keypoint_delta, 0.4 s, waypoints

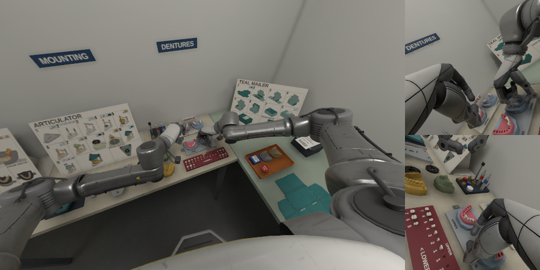R 11 625 481, -8 99 -11, -85 -1 52, 3, tips 17 37 122, 18 65 124, 7 47 80, -11 44 71. L -97 504 438, 17 85 49, -28 52 -81, 0, tips 18 -39 122, 19 -63 124, 7 -47 80, -11 -43 71. Base. Head -12 48. Camera 1526, 0 75 66, 100 0 0

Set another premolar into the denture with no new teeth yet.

R591520449479500505496500531t500500500i500500500m500500500r500500499 L505499495498500500497500501t500500500i499500500m500500500r500500501 B500500500
